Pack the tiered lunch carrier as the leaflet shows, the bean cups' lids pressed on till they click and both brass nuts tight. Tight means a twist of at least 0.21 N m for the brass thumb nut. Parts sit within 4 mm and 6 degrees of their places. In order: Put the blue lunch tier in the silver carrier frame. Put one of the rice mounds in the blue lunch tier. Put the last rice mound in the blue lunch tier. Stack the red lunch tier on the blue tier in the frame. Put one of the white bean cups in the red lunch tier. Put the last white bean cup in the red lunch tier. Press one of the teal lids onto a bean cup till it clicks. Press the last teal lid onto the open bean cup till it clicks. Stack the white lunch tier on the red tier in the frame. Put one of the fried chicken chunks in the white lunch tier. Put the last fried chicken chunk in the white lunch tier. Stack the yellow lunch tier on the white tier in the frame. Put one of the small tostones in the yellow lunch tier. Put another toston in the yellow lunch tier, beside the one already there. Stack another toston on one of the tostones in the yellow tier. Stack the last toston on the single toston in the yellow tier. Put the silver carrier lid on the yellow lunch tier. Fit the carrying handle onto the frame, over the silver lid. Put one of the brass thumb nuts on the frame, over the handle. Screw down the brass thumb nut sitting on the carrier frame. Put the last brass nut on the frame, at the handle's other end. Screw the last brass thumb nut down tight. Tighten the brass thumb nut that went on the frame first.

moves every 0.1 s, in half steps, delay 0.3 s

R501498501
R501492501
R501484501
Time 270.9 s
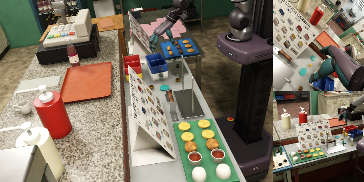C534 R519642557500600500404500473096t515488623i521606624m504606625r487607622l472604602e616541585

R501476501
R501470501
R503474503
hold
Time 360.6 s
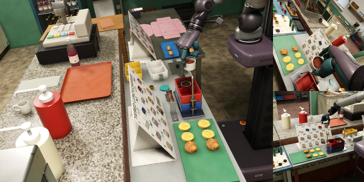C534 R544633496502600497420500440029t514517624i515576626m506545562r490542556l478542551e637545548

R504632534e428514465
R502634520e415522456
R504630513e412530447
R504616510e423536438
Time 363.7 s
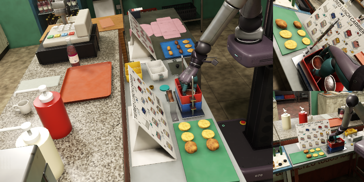C534 R546690514502600497419500441032t514515625i514578626m506545562r490542556l478542551e610563524

R463402531501498501500t500501500m500500506l500499504
R432410550m500500505r500500504
R406432571504496504500r500500502l500500502
R391452582t500493500i500507500r500500502
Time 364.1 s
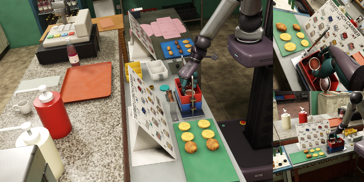C534 R546681514502600497419500441038t515510625i515583626m506543569r490541561l478540555e613556533

R386470589505496503500t500492500i500508500
R385480590505496503500r500500501l501500501
R383488592505496503500
R382494593504496504500e415546496
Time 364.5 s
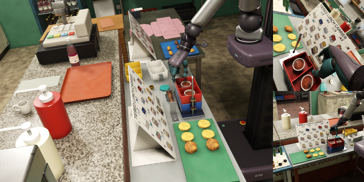C534 R533669523501600498420500440039t515510625i515584626m506543574r490540565l478539558e610551545

R383504592504496504500
R385514590505496506500
R388530588
R391546585504498504500
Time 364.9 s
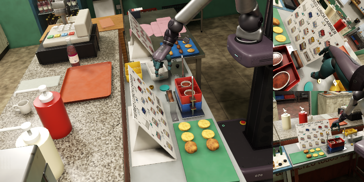C534 R513667538499600501421500438049t515503625i515590626m506543574r490540566l479539559e598556544

R398566578504498504500e395584524
R410586570e401592527
R425606557503498506500e408598529
R441622545501498504500e418600531
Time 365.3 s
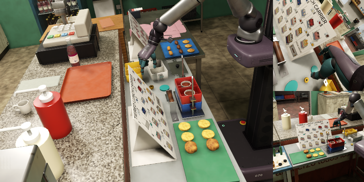C534 R495671552497600504423500437049t515503625i515590626m506543574r490540566l479539559e582566546

R460628533e429596529
R475626523e441590524
R488604514
R495576507
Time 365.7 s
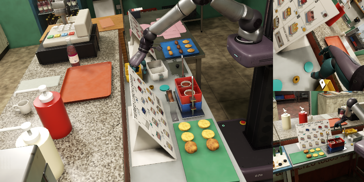C534 R481686562496600506423500436049t515503625i515590626m506543574r490540566l479539559e566581551

R500544503
hold
hold
hold
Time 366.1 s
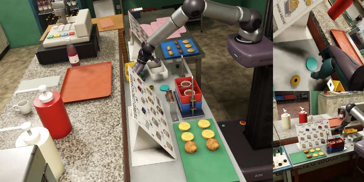C534 R477704564495600506424500435049t515503625i515590626m506543574r490540566l479539559e558594554

hold
hold
R501502499501500501500
R501508499
R501512499
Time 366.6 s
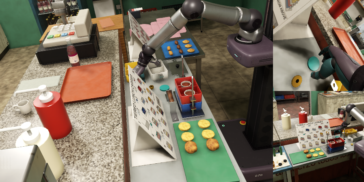C534 R477707564495600506423500436049t515503625i515590626m506543574r490540566l479539559e557595555

R503514500
R501514501
R501514501
R501514501
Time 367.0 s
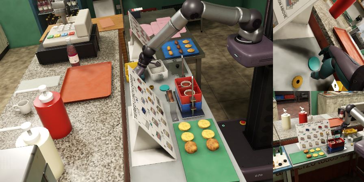C534 R477708564494600507423500436049t515503625i515590626m506543574r490540566l479539559e557596554

R501514501
R501514501
R501514501
R503514503
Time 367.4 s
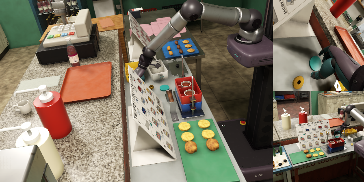C534 R477711564494600507423500436049t515503625i515590626m506543574r490540566l479539559e557598555

R503498503t500503500i500498500
Rt501508500i501494500m500500498r500500498l500500499
Rt501513500i501489500m500500497r500500497l500500497
Ri501489500m500500497
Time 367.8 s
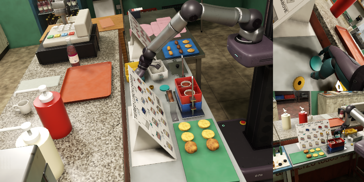C534 R477712564494600506424499436049t515502624i515590626m506543574r490540566l479539559e556599555

Rm500500497r500500497l501500498
Rt500511499i501489499m500500497r500500497l501501498
R503500500t500507499i500493499m500500497l501501498
Rt500510499i500490499m500500497r500500497l500500498
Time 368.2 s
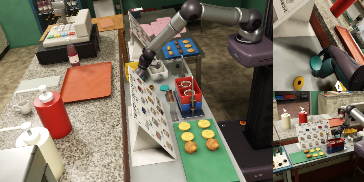C534 R477712564494600507423500436036t515512625i515583626m506543571r490540563l479539556e556598555

R503500500m500500497l500500498
Rt501513499i501488499m500500497r500501497l500500498
Rm500500497l500501498
Rm500501498
R503500500m500501498r499501499l500501499
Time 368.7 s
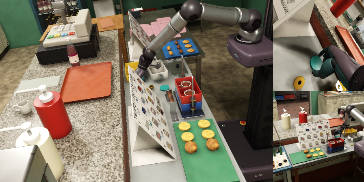C534 R477712564494600507423500436035t515513624i515582625m506543567r490540559l479540553e556598555

hold
hold
R503486500i501487499m500501500r500501499
R503468500
R503432500
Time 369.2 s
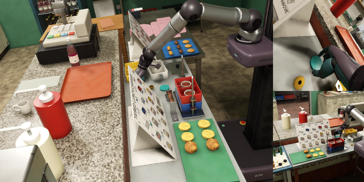C534 R477712564494600507423500436035t515513624i515582625m506544563r490542557l478541551e556598555

R506402500
R511376498e544424480
R517364495e552418477
R526358490e561416475
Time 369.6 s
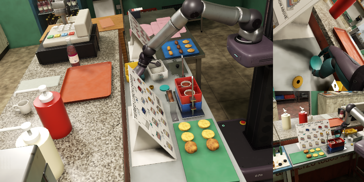C534 R477706564494600507423500436035t515513624i515581625m506545563r490542556l478541551e557595555

R536358486e569412478
R549362480e580412479
R562368476e587412481
R575378470
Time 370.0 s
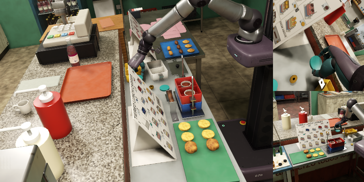C534 R480684563494600507424499436035t515513624i515581625m506545563r490542556l478541551e565582552

R587388465
R600404459
R609416453
R617432451e629430505
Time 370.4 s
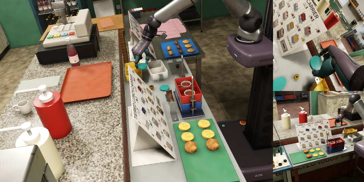C534 R490664558494600507423499436035t515513624i515581625m506545563r490542556l478541551e579567549

R625444447e631436517
R629458446e632442530
R632470446e629448548
R630482447e620456562
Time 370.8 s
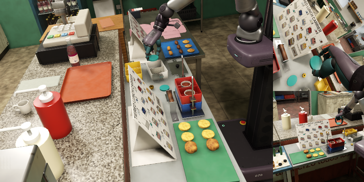C534 R507650551493600507423499436035t515513624i515581625m506545563r490542556l478541551e599554549

R626498449
R610532455
R590568462
R562596474
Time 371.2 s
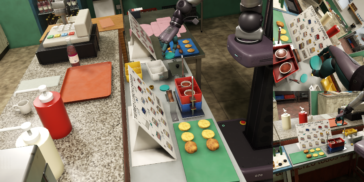C534 R528645542494600507423499436035t515513624i515581625m506545563r490542556l478541551e620545555

R540610485
R526618493
R517622498
R510610502
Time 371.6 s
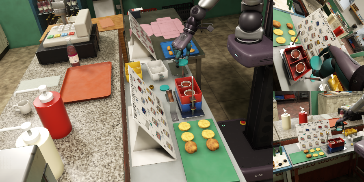C534 R541656535494600506424499435035t515513624i515581625m506545563r490542556l478541551e627542561

R504586504
R501554504
R501528504
hold
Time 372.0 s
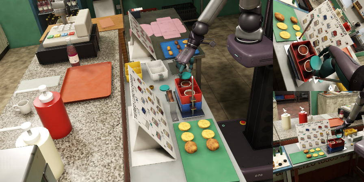C534 R544675534495600507424500435035t515513624i515581625m506545563r490542556l478541551e614548550

hold
hold
hold
hold
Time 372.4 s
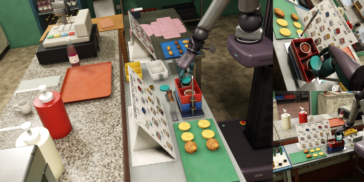C534 R544680535494600507424500436035t515513624i515581625m506545563r490542556l478541551e609552542

R503502503
R504506504
R503510506
R503512506
R503512506
R504512504
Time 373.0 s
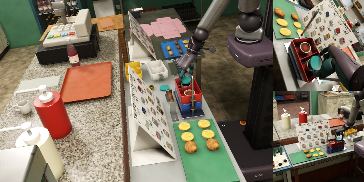C534 R544680535494600507423500436035t515513624i515581625m506545563r490542556l478541551e608553541

R503512503
R503512503
R501512501
R501512501
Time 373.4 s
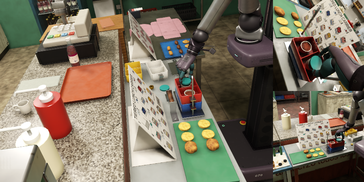C534 R544683535494600507423500436035t515513624i515581625m506545563r490542556l478541551e607554539

R501510501
R503510503
R503512503
R501512501
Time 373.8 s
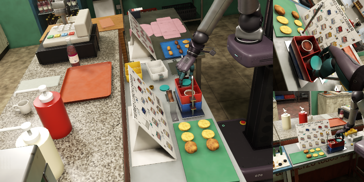C534 R544685535494600507424500436035t515513624i515581625m506545563r490542556l478541551e605556537

R501512501
R501512501
hold
hold
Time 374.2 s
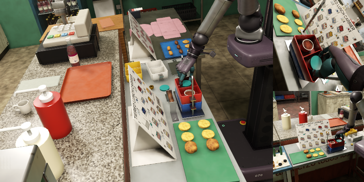C534 R544687535494600507424500436035t515513624i515581625m506545563r490542556l478541551e604558535

R500500503500500500500
hold
hold
hold
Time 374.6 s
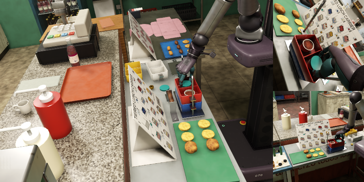C534 R544687535494600506424499436036t514513624i515581625m506545563r490542556l478541551e604558534

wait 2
R503502503t501513499i501490499
R503500503501500499500t501506500i501495500
R503498503t500499500i500501500
Rt500497500i500502500
R503494503t500496500i500504500
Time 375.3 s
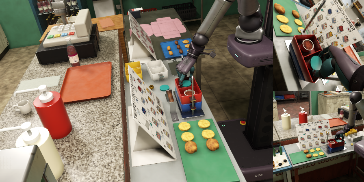C534 R544687535494600506424499436035t515513624i515580625m506545563r490542556l478541551e604558534

R503482503t500495500i500505500m500499503r500499502l500499502
R501464501m500498507r500499504l501497503
R500434503t500498500i500502500m500498507r500497505l500498505
R500408503m500499507r500499506
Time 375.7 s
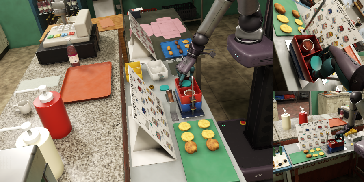C534 R544687535494600507424500436041t515509624i515584625m506545563r490542556l478541551e604558535

R500392506l500500502
R497386508m500501503r500501503l501500502e582442612
R494386511r500500502e581456596
R488386514500500500500r500500502l501500502e579470579
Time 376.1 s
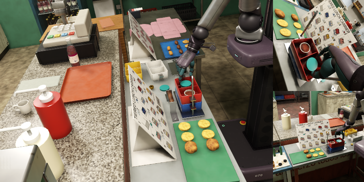C534 R544676535495600507424500435044t515506624i515587625m506543572r490540563l478539556e610551544

R485388519499500499500l500500502
R474390534497500497500
R463396552496502496500t500497500i500503500
R445426574495502494500
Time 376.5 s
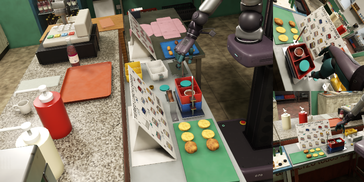C534 R543658536494600506424499435044t515506624i515587625m506544574r490540566l479539558e623543560

R429466588495502494500
R423514594493500493500
R422552589493500493500
R432584580493500495500e357546437
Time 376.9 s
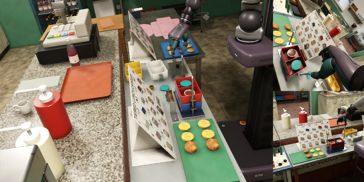C534 R537643544496600504423499436048t515504624i515590625m506544574r490540566l478539559e630541568

R443606568495500497500
R456622556495500497500
R465632545
R475636536e376574493
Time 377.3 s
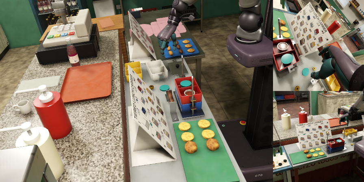C534 R525651557500600500423501436048t515504624i515590625m506544574r490540566l478539559e613545558

R483638526497500500500e384580497
R488640519e391586498
R492640515e397590502
R495632512e409588504
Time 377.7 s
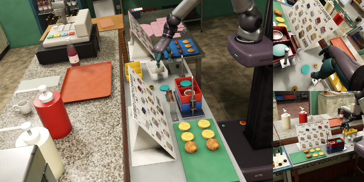C534 R519672564502600499424501436048t515504624i515590625m506544574r490540566l478539559e591556555

R500620508e423584504
R500598506e439572504
R503576503e455558503
R501548501e472538501
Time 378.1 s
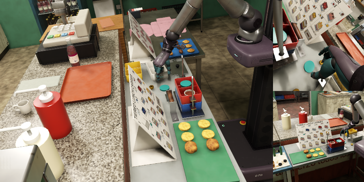C534 R517694566503600498424500435048t515504624i515590625m506544574r490540566l478539559e574570554

Re484522501
hold
hold
hold
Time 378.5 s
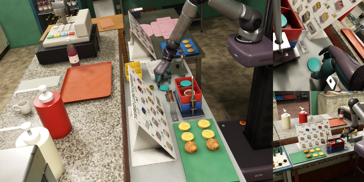C534 R517706567502600498424500435048t515504624i515590625m506544574r490540566l478539559e566580555

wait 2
R501502501
R500506503497502500500
R500510503
R500512503
R501514501500500500500
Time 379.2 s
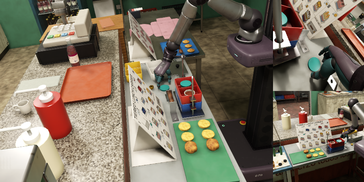C534 R517707567502600498424500435048t515504624i515590625m506544574r490540566l478539559e565581555

R501514501
R501514501
R501514501
R501514501
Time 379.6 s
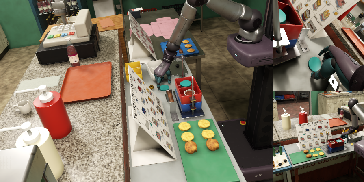C534 R516709567502600497423500436048t515504624i515590625m506544574r490540566l478539559e564582555

R501514501
R504512502t500504500i500495500
R501498501
Rt500505500i500494500
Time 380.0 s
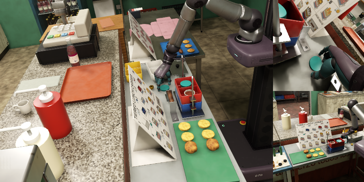C534 R516711567502600497423500436048t515504624i515590625m506544574r490540566l478539559e563584555

Rt500505500i500494500
Rt500504500i500494500
Rt500504500i500494500
Rt500504500i500495500
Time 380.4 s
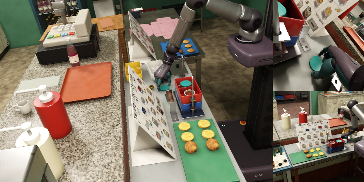C534 R516712567502600497423500436044t515506624i515586625m506544574r490540566l478539559e562585556

Rt500504500i500495500
Rt500502500i501497500
R501500501t501507500i501492500m500500498r500500498l501500498
Rt501511499i502488499m500500497r500500497
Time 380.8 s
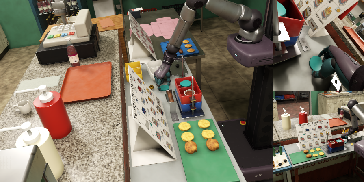C534 R516712567502600497423500436038t515510624i514581625m506544574r490540566l478539559e562584556

Rm500500497l501500497
Rt501513499i501487498m500500497r500500497
Rm500500497r500500497l501500497
Rm500500497r500500497
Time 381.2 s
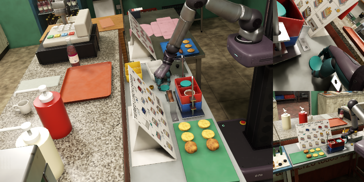C534 R516712567502600497423500436036t515511624i515580625m506544572r490540564l479539558e562584556

Ri501488499m500500497r500500497l500500498
Rm500500497r500500497l500500498
hold
R503496500m500500497r500501498l500501498
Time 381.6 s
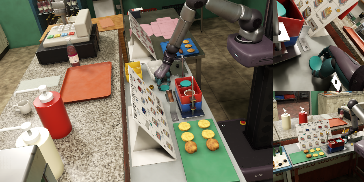C534 R516712567502600497423500436036t515511624i515579625m506544568r490540561l479539554e562585556

R503484500
R503464500
R501430501m500501499r499501499l500501499
R501400501
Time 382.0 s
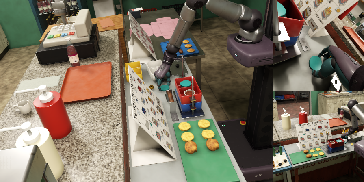C534 R516712567502600497423500436036t515511624i515579625m506544564r490541558l479540552e562584556

R503378500
R504366496r500501499l500501500e581410494
R506360492e590412492
R509360489e597416494
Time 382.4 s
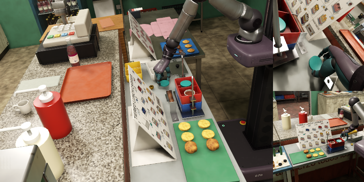C534 R516701567502600497423500436036t515511624i515579625m506545563r490541557l478541551e567577556

R511358485e601422498
R515360478e605426500
R520364468500502500500e612432502
R528372456e614438505
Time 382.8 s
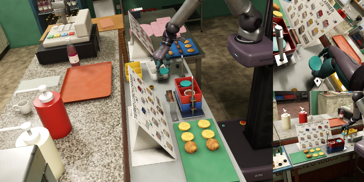C534 R517678565502600497423499436036t515511624i515579625m506545563r490542556l478542551e581563555

R539392435499504499500
R550418415
R561454397499504499500
R565484387500504500500
